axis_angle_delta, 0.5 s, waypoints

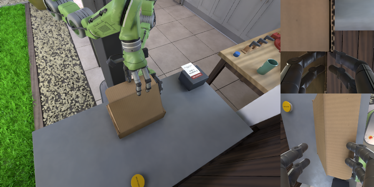R 508 21 1033, 27 4 -96, -95 -15 -28, 76, tips 18 -46 147, 18 46 146, -18 46 146, -18 -46 147. L 508 117 910, 97 12 -20, -12 99 3, 7, tips 18 11 147, 18 -11 146, -18 -11 147, -18 11 147. Base. Camera 800 -73 1449, -50 18 -85, 31 95 2

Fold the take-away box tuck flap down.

right position: 0.0 0.0 0.0; rotation: 0.07 -0.94 0.34 0.1; gripper: 7.5; thumb: 0.0 0.0 0.0; index: 0.0 -0.1 0.1; middle: 0.0 0.1 0.0; ring: 0.0 0.0 0.0
left position: -4.6 -0.5 0.9; gripper: 6.0; thumb: 0.0 2.7 0.0; index: 0.0 -2.7 0.0; middle: 0.0 -2.7 -0.1; ring: 0.0 2.7 0.0
base: 0.0 0.0 0.0
